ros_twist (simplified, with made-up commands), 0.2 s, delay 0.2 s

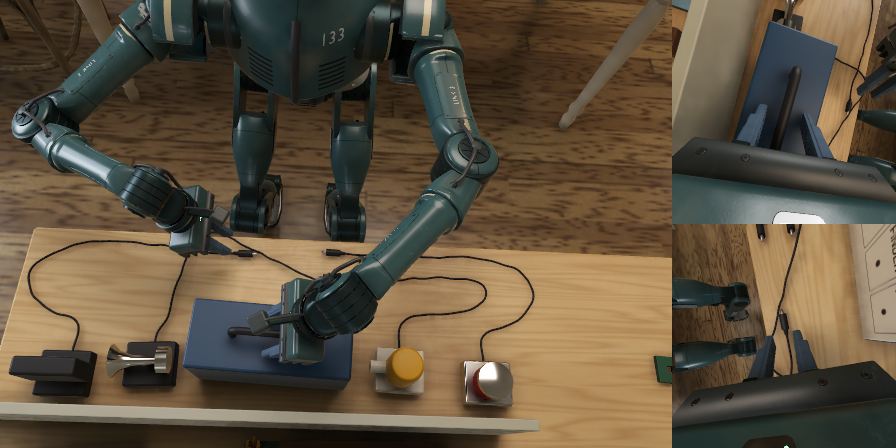R 420 -106 67, -3 44 -90, 100 6 0, 26. L 601 6 155, 4 -48 -87, -100 -7 0, 47. Base. Camera 767 65 959, -41 3 -91, -6 100 6

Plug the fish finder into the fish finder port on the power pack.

right_twist: {linear: {x: -0.001, y: 0.043, z: -0.091}, angular: {x: 0.00, y: 0.00, z: 0.00}}
right_gripper: {position: 0.020}
left_twist: {linear: {x: 0.000, y: 0.000, z: 0.000}, angular: {x: 0.00, y: 0.00, z: 0.00}}
left_gripper: {position: 0.048}
cmd_vel: {linear: {x: 0.000, y: 0.000}, angular: {z: 0.00}}
